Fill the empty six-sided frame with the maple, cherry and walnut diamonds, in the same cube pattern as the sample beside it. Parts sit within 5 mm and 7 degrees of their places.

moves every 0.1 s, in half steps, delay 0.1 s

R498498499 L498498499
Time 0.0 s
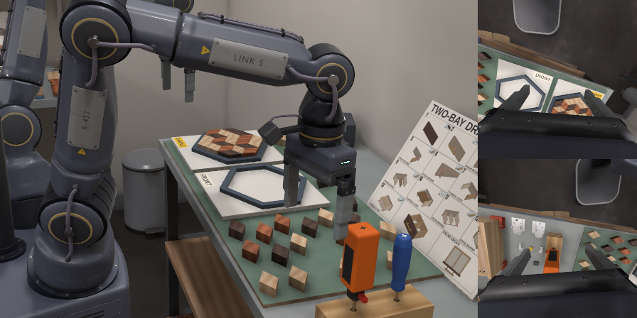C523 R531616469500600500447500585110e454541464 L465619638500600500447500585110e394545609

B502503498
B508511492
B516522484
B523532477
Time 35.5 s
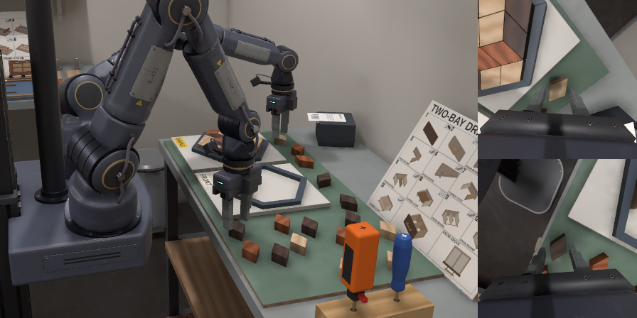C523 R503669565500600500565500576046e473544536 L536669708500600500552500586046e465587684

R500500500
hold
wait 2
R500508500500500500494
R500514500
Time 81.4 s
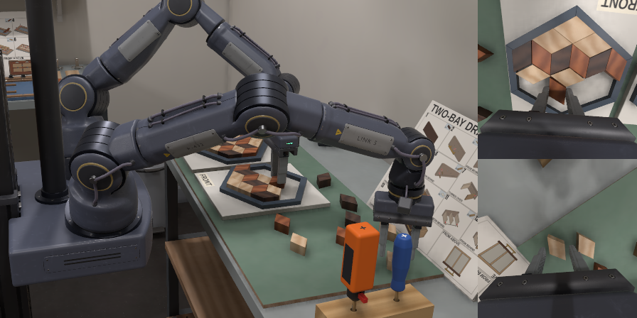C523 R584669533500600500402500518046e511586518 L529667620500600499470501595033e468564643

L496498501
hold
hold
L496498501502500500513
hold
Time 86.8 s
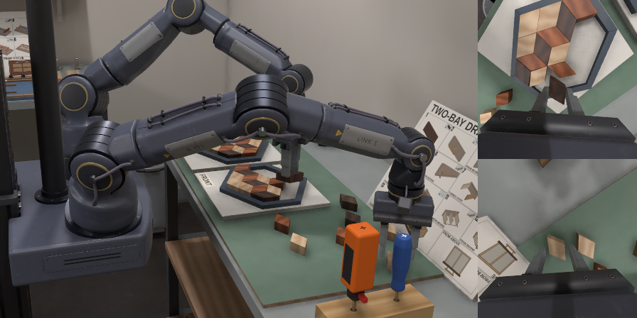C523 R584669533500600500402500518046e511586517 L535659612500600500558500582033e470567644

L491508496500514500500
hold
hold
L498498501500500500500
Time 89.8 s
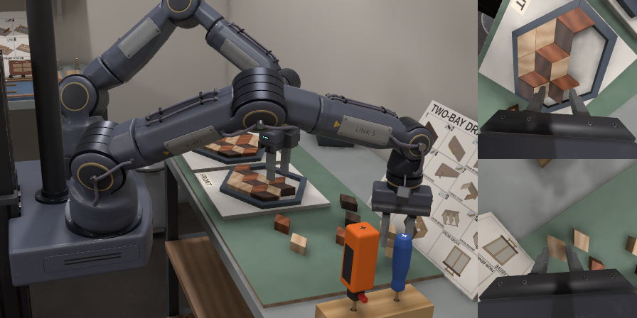C523 R582663536500600501402500517033e509583517 L527661616500600500563500577046e468565647

R447478579500502500500 L435458574500486500500
R443496586 L432476580500486500500
R440500588 L431490581500486500500
R443498586 L430498581500486502500
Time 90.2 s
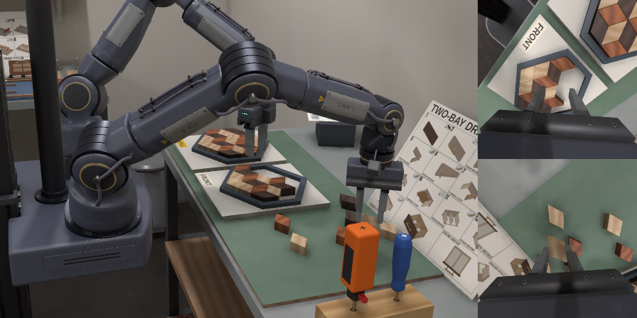C523 R571659554500600500402500518033e504573521 L513653633501600500554500584046e452554657

R443496586 L430498579500486502500
R440498588500502500500e494486530 L430498581500486500500
R443498586 L430500581502486500500
R443498586 L430500581502486500500
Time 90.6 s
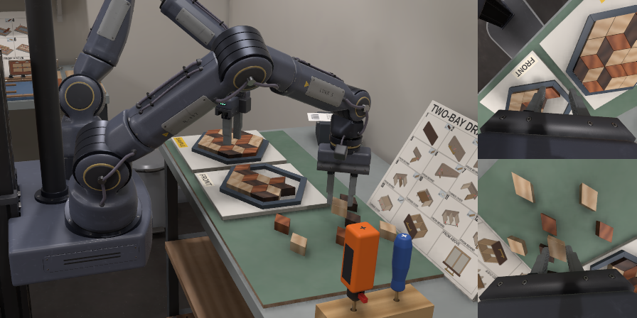C523 R558659573500600500402500519033e502568528 L498653651501600500545500589046e438548665

R442498588 L432498581500486500500
R440498588 L433498578500486500500
R441498584 L439500569500486500500
R441500586 L451500555500486500500
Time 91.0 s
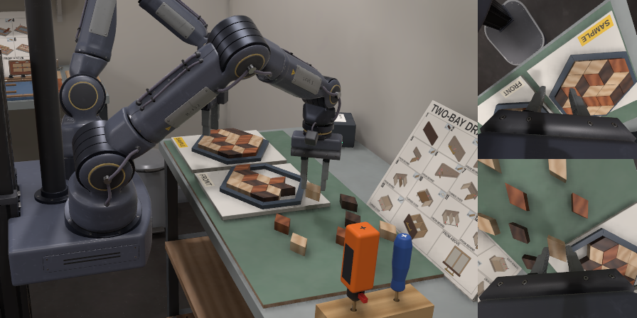C523 R546658592500600500402500519033e500565537 L483653668501600500535500594046e423545669

R443498584500502500500 L467498539501488502500
R443498584 L480498522501492502500
R443498586
R443500584
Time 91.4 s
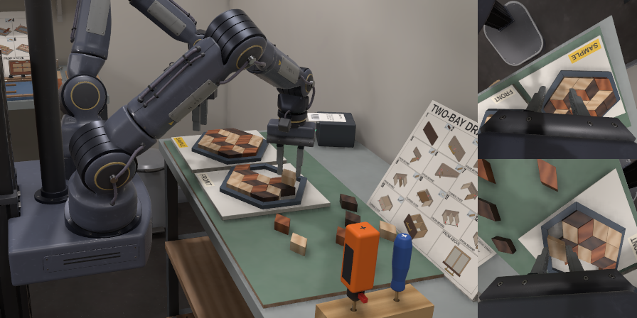C523 R533658612500600500402500520033e499564549 L477653676500600500528500596046e417544669

R443498584
R446498581502502500500
R448502573e495516552
R458506559
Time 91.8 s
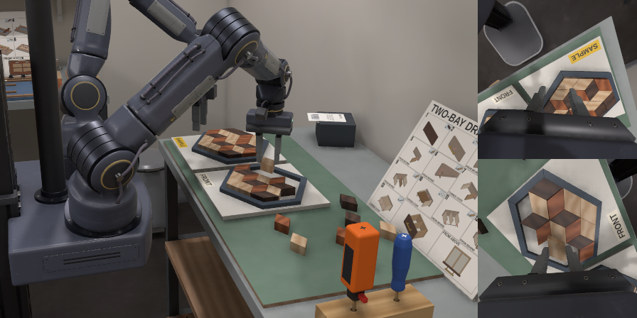C523 R521659630500600500402500521033e497566562 L477653676500600500528500596046e417544669

R473508541
R484508523
R492504506
hold
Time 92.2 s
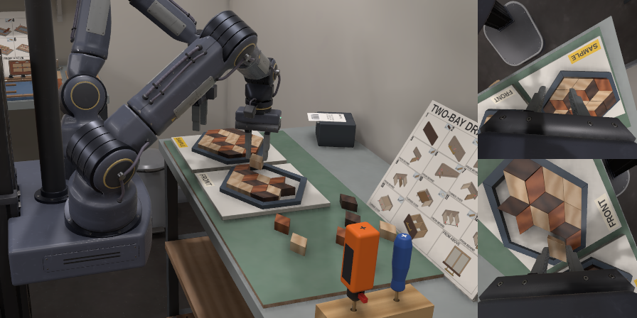C523 R516660639500600500402500521033e496569570 L477653676500600500528500596046e417544669

hold
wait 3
R501498494 L499498496
hold
hold
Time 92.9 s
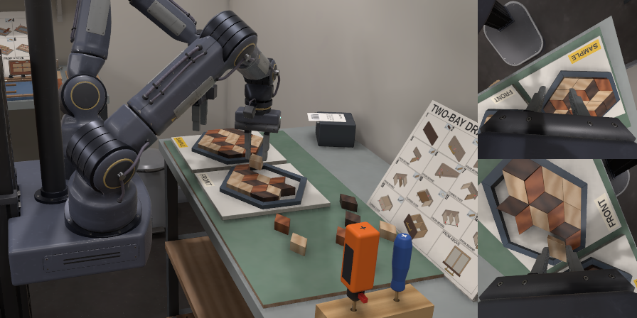C523 R516660638500600500402500521033e496569570 L477653676500600500528500596046e417544669

hold
R499512498
R497524497
R497526497
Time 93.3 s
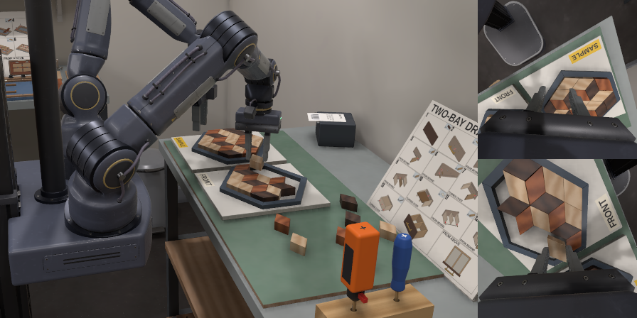C523 R516662638500600500402500521033e496569570 L477653675500600500528500596046e417544669

R498520500
R495512497
R493504496
R493500496
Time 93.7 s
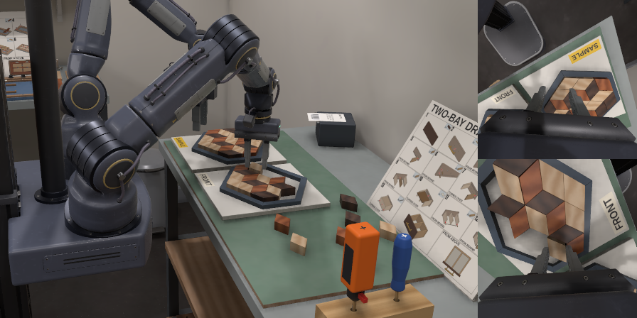C523 R515666638500600500402500521033e497571571 L477653676500600500528500596046e417544669

hold
hold
R499498498500500500513
hold
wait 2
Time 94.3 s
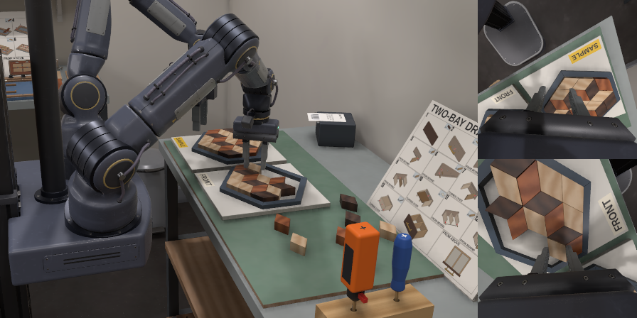C523 R515667638500600500402500521033e497570571 L477653676500600500528500596046e417544669

hold
hold
R499496496
R502484486
R506474470
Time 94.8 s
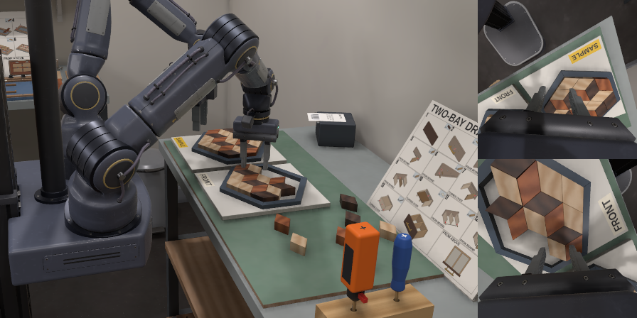C523 R515666638500600500402500521046e497570571 L477653676500600500528500596046e417544669

R514480439
R521490410
R524494392
R524496391
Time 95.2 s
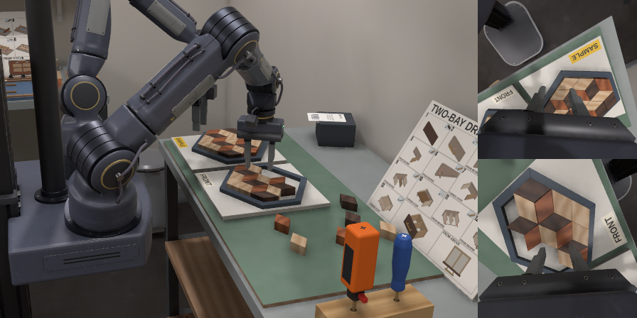C523 R518663625500600500402500521046e496565560 L477653676500600500528500596046e417544669

R524498392
R524500392
R524500392
R525498389
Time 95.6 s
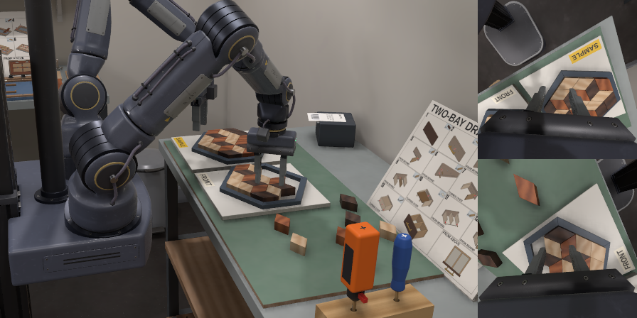C523 R523662602500600501402500521046e495559543 L477653675500600500528500596046e417544669

R526498391e487492429
R526500391
R523500394
R523500394
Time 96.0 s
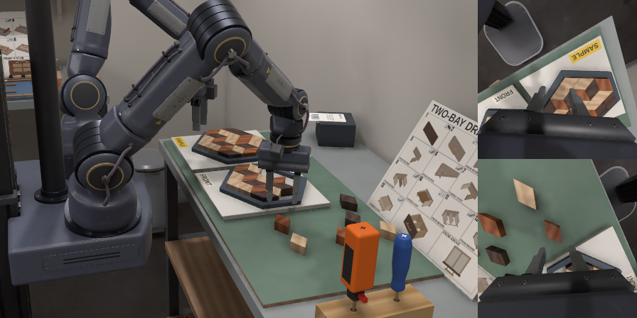C523 R529662577500600501402500521046e491557527 L477653675500600500528500596046e417544669

R524504401
R520512414
R514526438
R509536459
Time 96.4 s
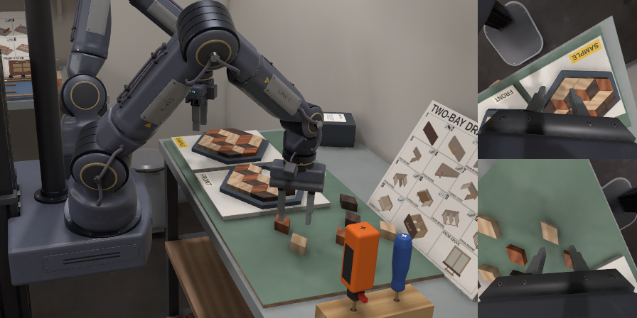C523 R534664556500600501402500521046e487556517 L477653675500600500528500596046e417544669

R501526480
hold
R498498500
hold
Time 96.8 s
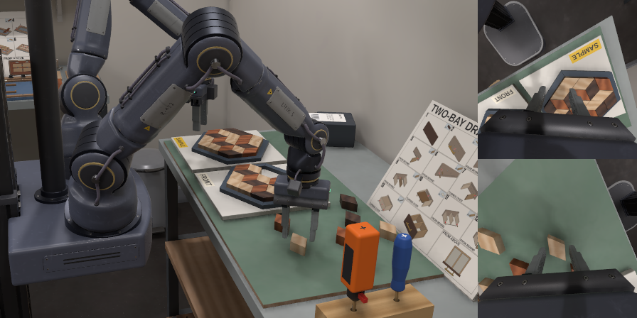C523 R536669551500600500402500521046e489558515 L477653675500600500528500596046e417544670

hold
hold
hold
R498498501
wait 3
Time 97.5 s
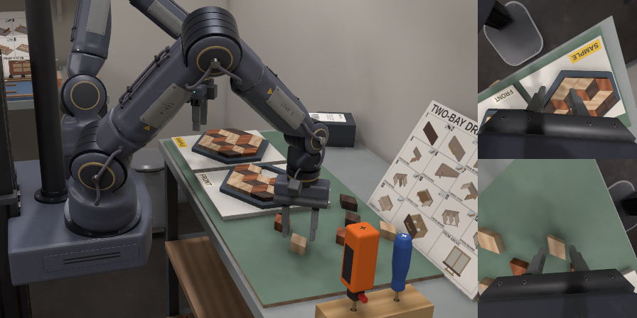C523 R536669551500600500402500521046e489558515 L477653675500600500528500596046e417544669

R498508500500500500494
R498514500
R500510500500500500494
hold
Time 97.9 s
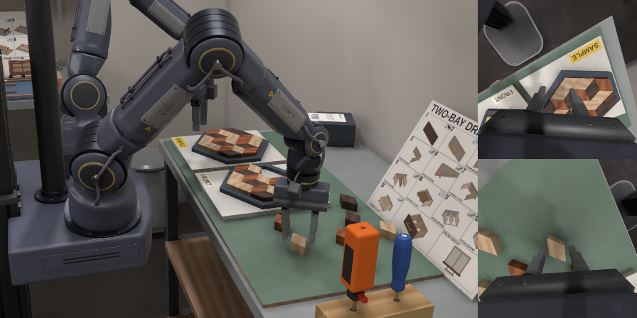C523 R536671551500600500402500521045e490559516 L477653675500600500528500596046e417544669

R498500500500500500494
hold
hold
R498498500500500500494
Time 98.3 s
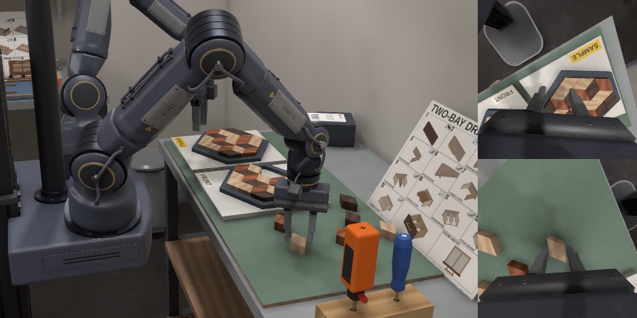C523 R536671551500600500402500521034e490559516 L477653675500600500528500596046e417544669

R498498500500500500494
hold
R498498500500500500494
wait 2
R500472502
R498448510
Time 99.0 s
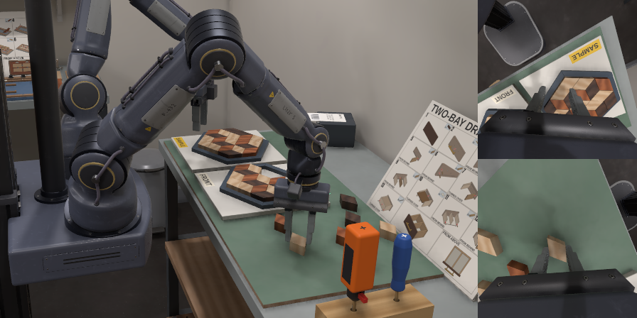C523 R536671551500600500402500521033e490559516 L477653675500600500528500596046e417544669

R491440535
R488448563
R485468589
R483490605
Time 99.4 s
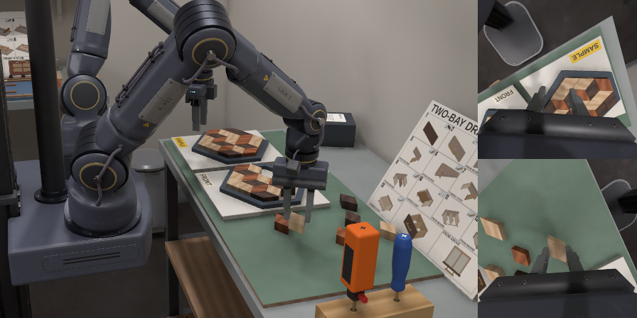C523 R535660558500600500402500521033e486555518 L477653675500600500528500596046e417544669

R483498607
R482498609
R480498609
R481500607e527522563
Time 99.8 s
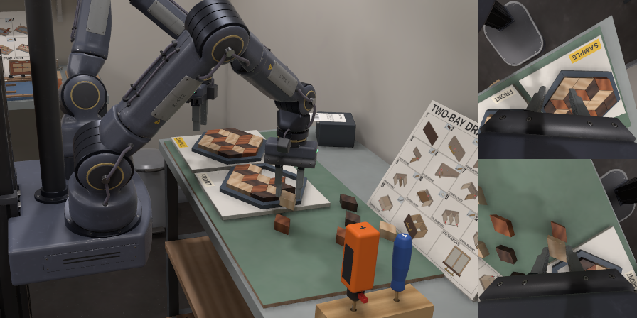C523 R531659582500600500402500521033e491557530 L477653675500600500528500596046e417544669

R483500605e525524564
R483498605e521524571
R481498605
R482500603
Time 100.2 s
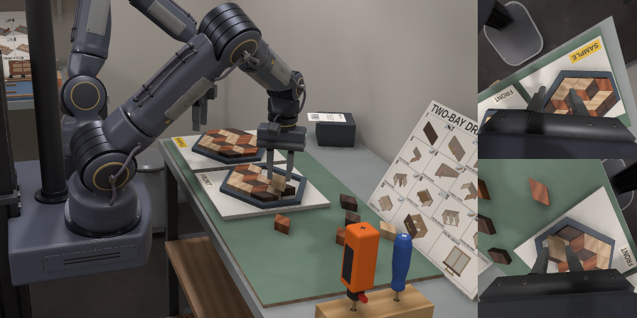C523 R528659606499600500402500521033e497561545 L477653675500600500528500596046e417544669

R485500597
R486502585
R488508561
R491510541
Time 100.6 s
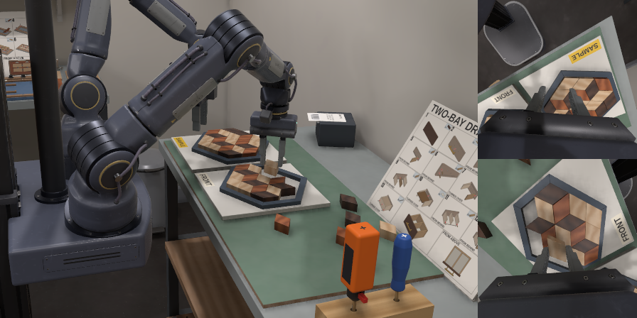C523 R524659627500600500402500521033e498567561 L477653676500600500528500596046e417544669

R497506520
hold
hold
hold
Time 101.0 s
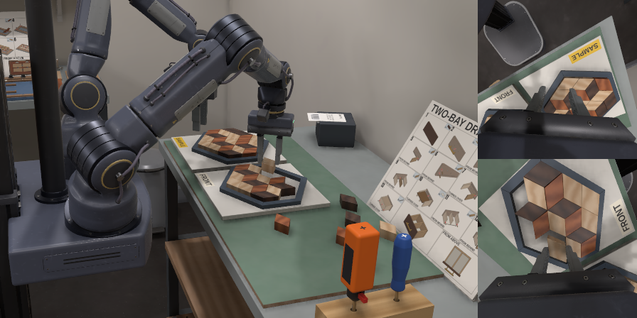C523 R524661633500600500402500521033e498570566 L477653676500600500528500596046e417544669

hold
hold
R499498496
hold
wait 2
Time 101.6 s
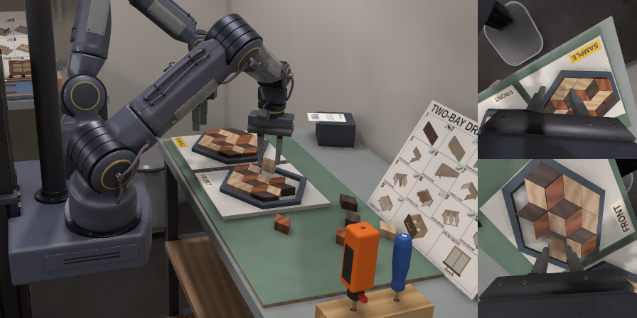C523 R524661633500600500402500521033e498569566 L477653675500600500528500596046e417544669

R499510498
R499524498
R499526498
R497520497
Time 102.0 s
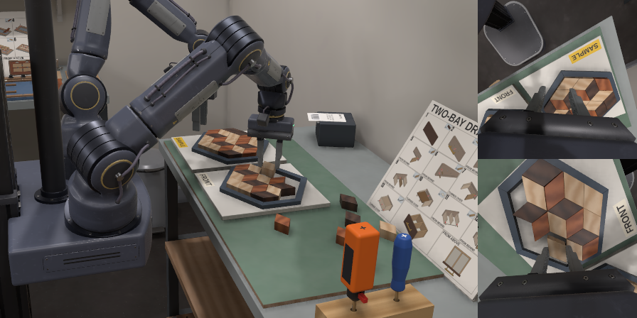C523 R524664633500600500402500521033e499571567 L477653675500600500528500596046e417544669

R492512492
R488504484
hold
hold
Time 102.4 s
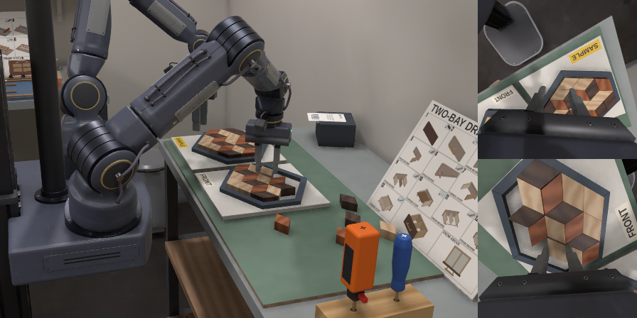C523 R522666631500600500402500521033e499571566 L477653675500600500528500596046e417544669

R499500498
hold
R499498498500502500513
hold
hold
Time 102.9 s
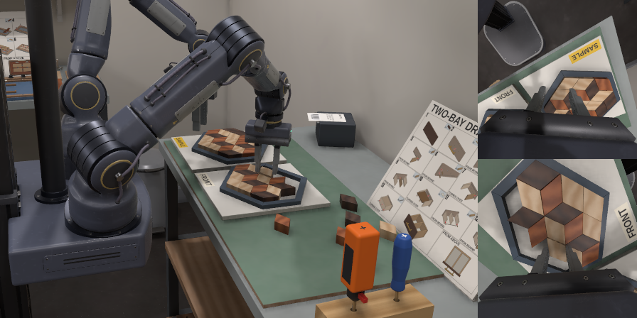C523 R522667631500600500402500522033e499570566 L477653676500600500528500596046e417544669

hold
R499496498
R499486487
R501476473500498500500
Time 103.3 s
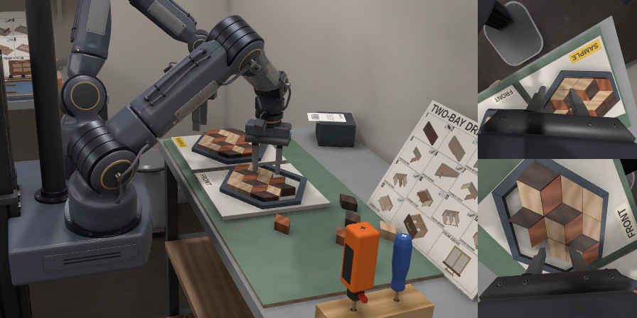C523 R522666631500600500402500522046e499570566 L477653676500600500528500596046e417544669

R506478444
R509488418
R509494401500498500500
R509498399e495478424
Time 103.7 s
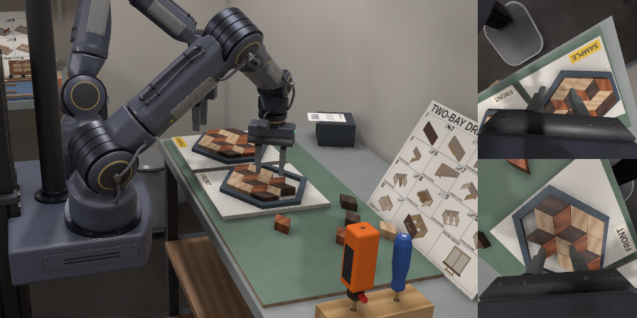C523 R524662617500600500402500521046e498565556 L477653675500600500528500596046e417544669

R510498397e493482424
R509498401500498500500
R508498403
R510500404
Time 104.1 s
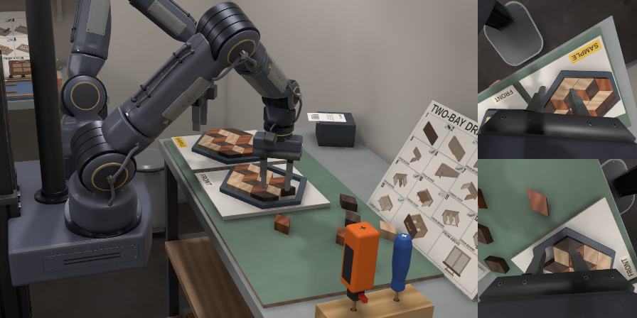C523 R526662595500600500402500519046e495560540 L477653675500600500528500596046e417544669

R509506409
R507514417500498500500
R505528439
R504536462
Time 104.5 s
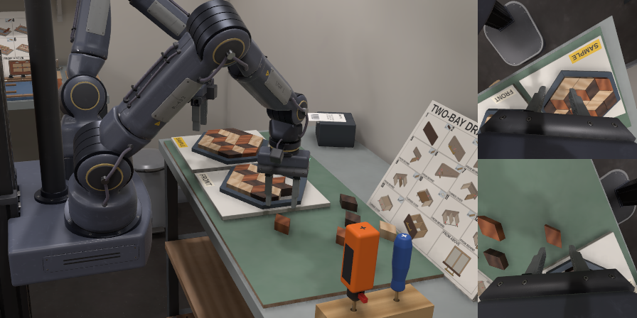C523 R528665576500600501402500518046e491557528 L477653675500600500528500596046e417544669

R501524482
R500506494
hold
hold
hold
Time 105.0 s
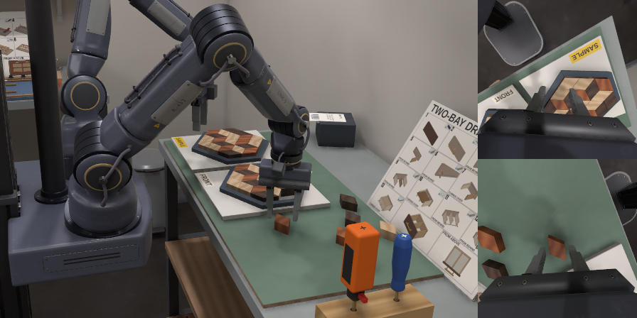C523 R529669573500600500402500518046e493559526 L477653675500600500528500596046e417544669

hold
R498498501
hold
R500500502
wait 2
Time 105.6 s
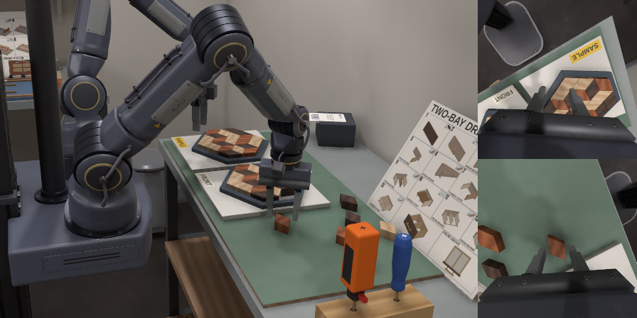C523 R529669573500600500402500518046e493559526 L477653675500600500528500596046e417544669

hold
R498506500500500500494
R498514500
R499510498498498500494
R499502498498498500494
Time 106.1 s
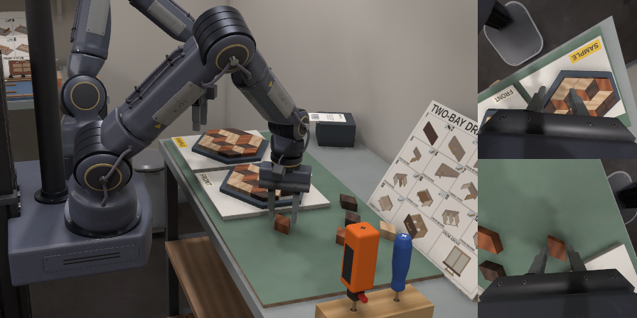C523 R529671573500600500402500518040e494560527 L477653675500600500528500596046e417544669

R498498500500500500500
hold
R498498500500500500494
hold
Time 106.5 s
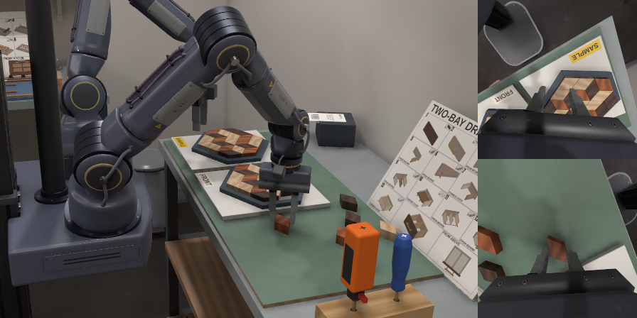C523 R529671573500600500402500518034e494560527 L477653675500600500528500596046e417544669

R498498500500500498494
hold
hold
R498474501500502500500
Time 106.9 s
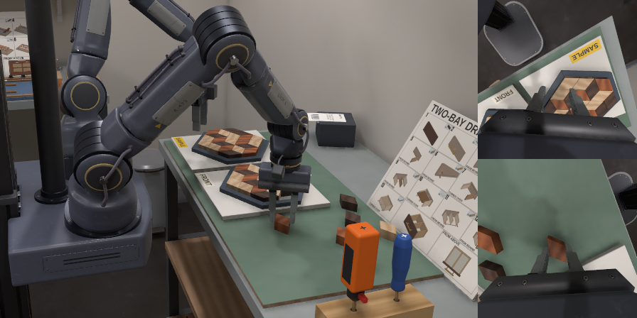C523 R529671573500600500402500518033e494560527 L477653675500600500528500596046e417544669

R499448506500506500500
R500438525500518500500
R501448544500530502500
R503470561500536502500
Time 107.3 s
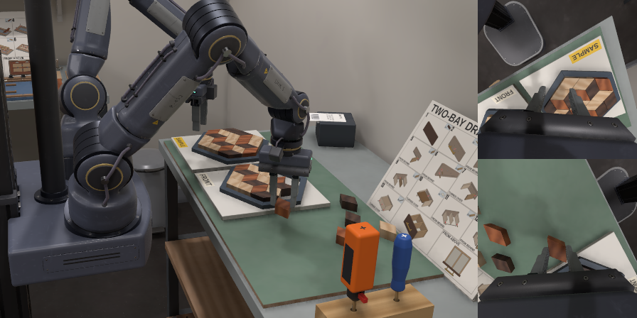C523 R529661577500600500404500527033e490556527 L477653675500600500528500596046e417544669

R502490571500536500500
R501498575500536498500
R501498577500536498500
R501500575502534500500
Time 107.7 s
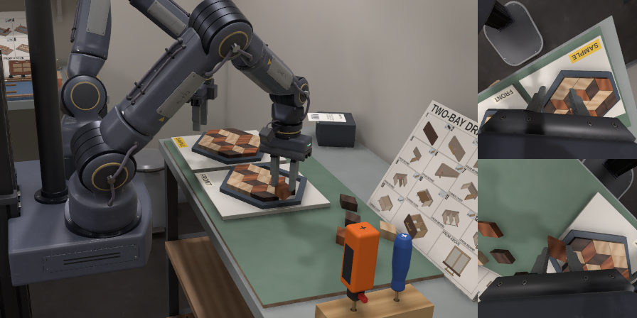C523 R530659593500600499415500553033e492557537 L477653675500600500528500596046e417544669

R504500573502534500500
R503498575500536498500
R503498575500536498500e512522559
R503498577500536500500
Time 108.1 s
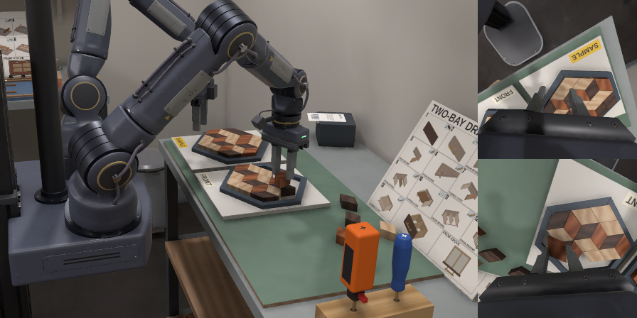C523 R531659610500600500432500573033e495560550 L477653675500600500528500596046e417544669

R501500575500536500500
R501500568500536498500
R502502558502536499500
R501508544502532500500
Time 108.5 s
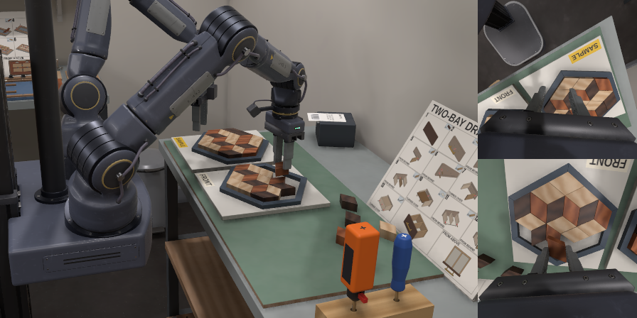C523 R531659626500600500455500589033e496565564 L477653676500600500528500596046e417544669

R501510527500524500500
R499506512500514498500
hold
hold
